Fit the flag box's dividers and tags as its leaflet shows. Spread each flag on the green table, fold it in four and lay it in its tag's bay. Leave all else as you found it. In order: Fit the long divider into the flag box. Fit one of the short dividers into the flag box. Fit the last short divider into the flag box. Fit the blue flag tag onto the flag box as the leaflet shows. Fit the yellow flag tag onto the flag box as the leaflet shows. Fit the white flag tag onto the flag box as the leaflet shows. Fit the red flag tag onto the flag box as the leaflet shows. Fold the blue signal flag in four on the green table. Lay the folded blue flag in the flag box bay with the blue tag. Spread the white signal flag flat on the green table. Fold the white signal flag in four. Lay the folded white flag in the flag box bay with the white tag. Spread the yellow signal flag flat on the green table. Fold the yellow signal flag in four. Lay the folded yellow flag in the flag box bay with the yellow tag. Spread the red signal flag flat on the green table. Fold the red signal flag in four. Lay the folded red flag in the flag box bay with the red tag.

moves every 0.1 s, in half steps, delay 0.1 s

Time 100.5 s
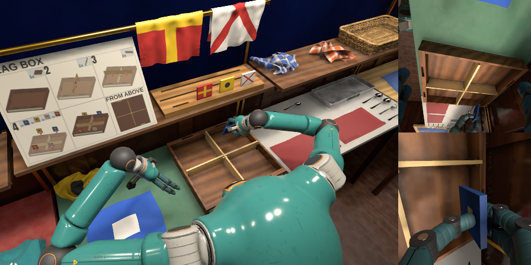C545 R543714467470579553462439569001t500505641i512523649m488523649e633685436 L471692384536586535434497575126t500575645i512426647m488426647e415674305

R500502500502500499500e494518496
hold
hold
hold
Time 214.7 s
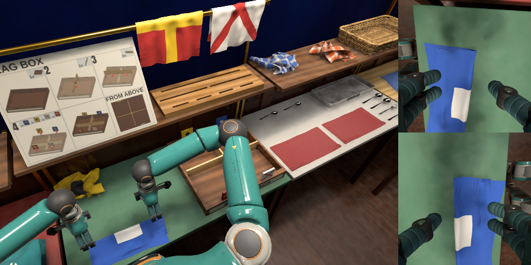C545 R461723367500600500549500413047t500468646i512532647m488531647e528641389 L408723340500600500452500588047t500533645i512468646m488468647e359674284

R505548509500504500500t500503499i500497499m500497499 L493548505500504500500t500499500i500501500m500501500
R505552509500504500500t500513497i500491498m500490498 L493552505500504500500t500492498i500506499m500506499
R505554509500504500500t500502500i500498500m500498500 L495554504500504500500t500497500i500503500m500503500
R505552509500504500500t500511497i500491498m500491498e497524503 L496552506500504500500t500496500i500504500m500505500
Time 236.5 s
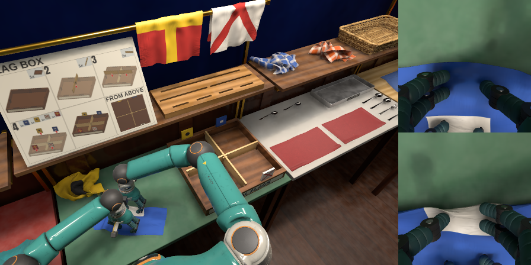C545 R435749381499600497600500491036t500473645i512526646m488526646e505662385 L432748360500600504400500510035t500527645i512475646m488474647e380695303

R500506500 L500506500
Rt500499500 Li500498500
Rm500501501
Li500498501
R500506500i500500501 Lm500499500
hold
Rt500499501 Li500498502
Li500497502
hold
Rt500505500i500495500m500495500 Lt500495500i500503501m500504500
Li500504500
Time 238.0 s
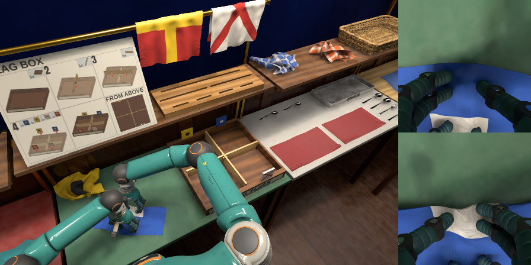C545 R435749381500600497600500491024t500480646i512520646m488520647e504662385 L433749360501600504400500510025t500521645i512478646m488479646e380695303

R501506502t500505500i500496500m500495500 Lt500495500i500503501m500504500
Rt500505500i500496500m500495500 Li500503501m500504500
Rt500505500i500496500m500495500 Lt500495500i500504500m500504500
Rt500505500i500496500m500495500 Lt500495500i500504500m500504500
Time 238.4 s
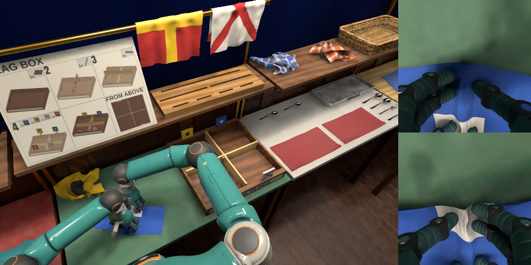C545 R434749381499600497600500491013t500485646i512515646m488515647e505662385 L433749360501600504400500510016t500516645i512481646m488484646e380695303

Rt500505500i500495500m500495500 Lt500495500i500504500m500504500
Rt500505500m500495500 L498506501t500495500i500504501m500505500
Rt500505500i500495500m500494500 Lt500495500m500505500
Rt500503500i500495500m500494500 Lt500495500i500504501m500505500
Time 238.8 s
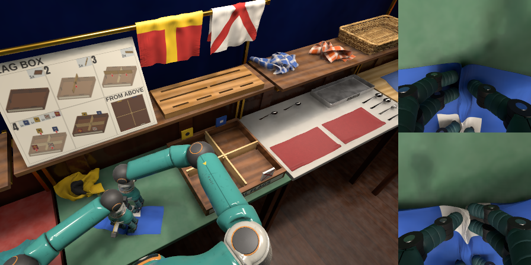C545 R434749381499600497600501491004t500490646i512511647m488510647e505662385 L433749360500600504400500510006t500511646i512486646m488488647e380695303

Rt500500499i500495500m500493499 Lt500494500i500504501m500506500
Ri500494500m500497499 Lt500494499i500504500m500506499
Rt500501499i500493499 Lt500498499i500505500m500507499
R500506500i500493499 L497506499i500506500
Rt500511495i500492496m500491496 Lm500502500
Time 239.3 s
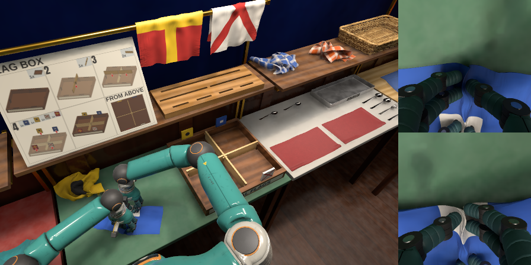C545 R435749381499600497600500491003t500488646i512506647m488508647e505662385 L433748360500600504400500510002t500511647i512490647m488492647e380695304

Rt500521490i500485492m500483492 Li500506499m500501499
Rt500529483i500479488m500476488 Lt500492497i500504498m500505498
Ri500479488 Lt500481491i500511495m500514494
Lt500472484i500518490m500521489
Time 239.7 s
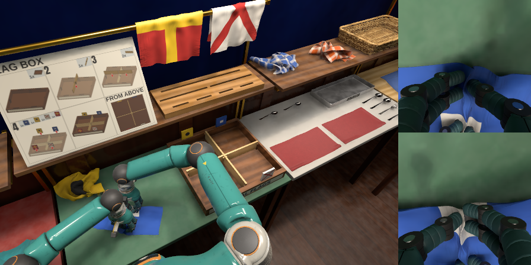C545 R434749381499600497600500491000t500490645i512505646m488506647e505662385 L432748360500600504400500510000t500509646i512493646m488494647e380695303

Rm500478488 Lt500470481i500521489m500523488
R501506502
hold
hold
hold
R501508502
L499508498
R501506502
L499506498
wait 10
R501490502501500497500 L499494498497498499500
R502474499 L501478497
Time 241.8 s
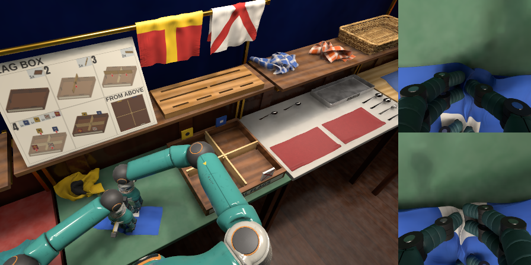C545 R435748381500600497600500491000t500490645i512505646m488506647e504662385 L432748360500600504400500509000t500509646i512493646m488494647e380695304

R501456497500502500500 L503458497
R504448494498504501500 L504446494500502500500
R507440491499506503500 L505442490501506502500
R510440487499510503500 L504442488501510504500e491456514
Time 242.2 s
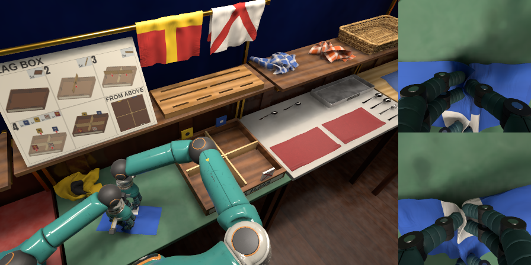C545 R435737380499600497599501489000t500490645i512505646m488505647e508656386 L433737358500600504401499511000t500509646i512493646m488494647e379690305

R512440487500512504500e526458507 L506440487502510506500e487442516
R514440486500512506500e527456504 L506438487500512506500e488432518
R513440484500512504500 L506440487500512504500e489432515
R511440485498512505500 L506440487501512504500e492442512
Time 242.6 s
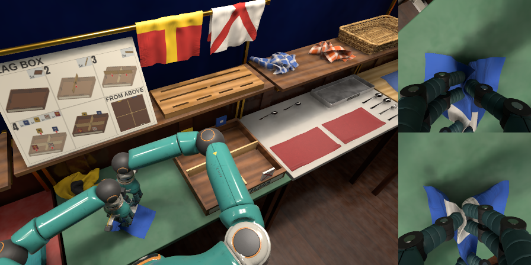C545 R438724377495600497598505480000t500490645i512505646m488505647e513647387 L434724356496600505402495519000t500509646i512493646m488494647e376676309

R511442485500512504500 L504444488502512506500e495446508
R514446486500514506500 L504446488502514506500e496442506
R516458485500520506500 L502458489502520506500e497452503
R517472483501524508500 L500472489503524507500e496468501
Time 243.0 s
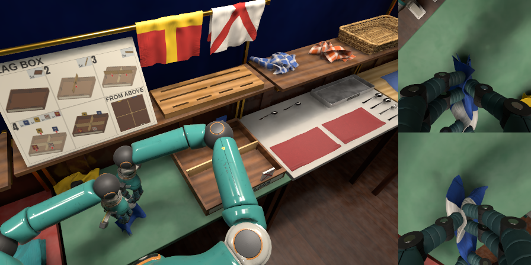C545 R441713373489599499594510469000t500490645i512505646m488505647e519640387 L434713353493599508405490530000t500509646i512493646m488494646e375665310

R517480483503526507500 L498478490504528509500e496466500
R517480483504528509500 L499480492504528509500e495458498
R516482481504528509500 L499480492503528507500e496464495
R518484480503528507500 L499482492505528507500e493478494
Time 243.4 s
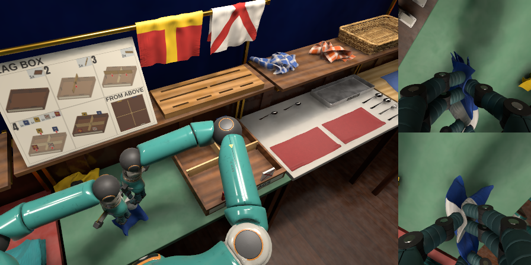C545 R444708370483598504585517451000t500491645i512505646m488505647e525635387 L434708351488598513414484548000t500509646i512493646m488494646e374657309

R516482481503530507500 L499482492505530509500
R516482481505530507500 L499482492505530509500
R516480481505528507500 L498480494507528508500
R515482479505528507500 L500482494507528506500
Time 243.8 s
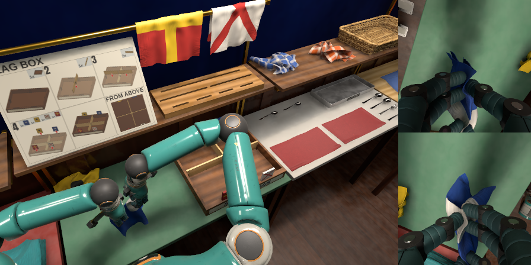C545 R448704366479597512572524435000t500491645i512505646m488505647e528631386 L434704350486597520428476565000t500509646i512494645m488495646e373654308

R515482479507530506500 L500482494507528506500
R514482480507528506500 L500482494508528505500
R511484479506526504500 L500484494508526505500
R510486481506524504500 L500486496506524504500
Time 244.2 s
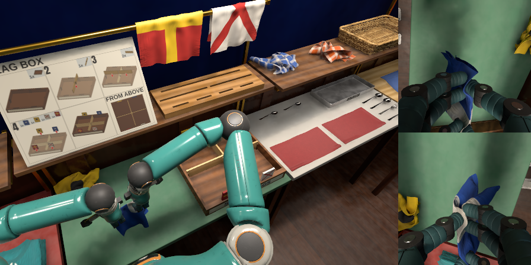C545 R450700361477595521556531423000t500491644i512505646m488505647e527627385 L434700349488595529444470577000t500509646i512495645m488495646e371651306

R509488486505520502500 L499486498505520502500
R506492489503514501500 L499490498503514503500
R504496494503508501500
L499500498501502502500
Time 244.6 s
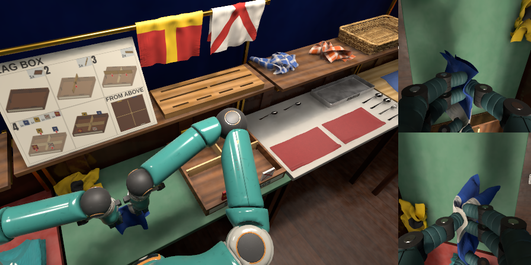C545 R452698359478594527546534418000t500491645i512505646m488505647e525625384 L434698349489594532453467582000t500508646i512495645m488495646e370650304

L500500500
hold
hold
B500499500
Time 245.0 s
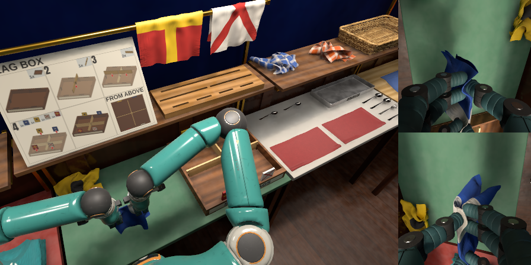C545 R452698359478594527546535418000t500491645i512505646m488505647e525625384 L434698349489594533454466582000t500509646i512495645m488495646e370650304

B500496500
B500494500
B500491500
B501488500
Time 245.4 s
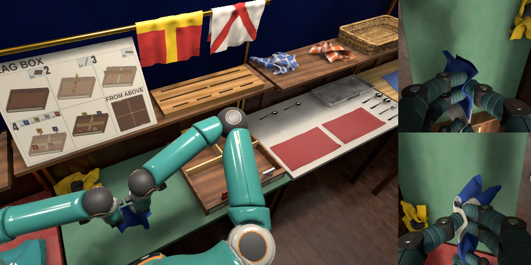C545 R454698360478594527546535418000t500491645i512505646m488505647e527625385 L436698350489594533454466582000t500509646i512495645m488495646e372650306

B501486500
B501484500
B501481500
B501479500
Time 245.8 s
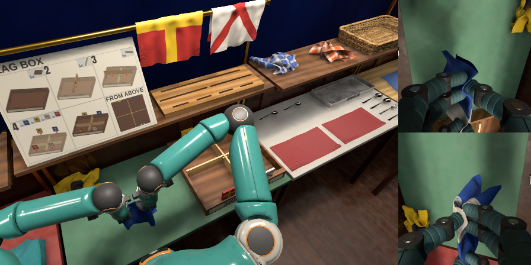C545 R459698364478594527546535418000t500491645i512505646m488505647e533625389 L442698354489594533454466582000t500509646i512495645m488495646e378650309

B500477500
B500475500
B501473500
B502471500
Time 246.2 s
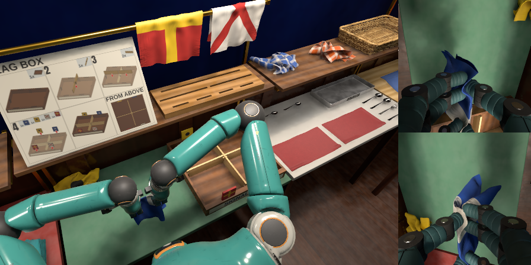C545 R470698370478594527546535418000t500491645i512505646m488505647e542625394 L452698360489594533454466582000t500509646i512495645m488495646e387650315

B502469500
B501467500
B501466501
B501465501
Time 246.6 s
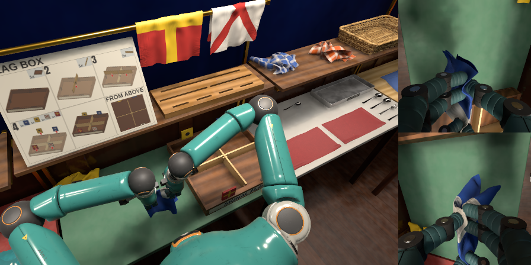C545 R481698377478594527546535418000t500491645i512505646m488505647e554625401 L463698366489594533454466582000t500509646i512495645m488495646e399650322

B501463500
R501502502 B501462500
B502462500
B502461500
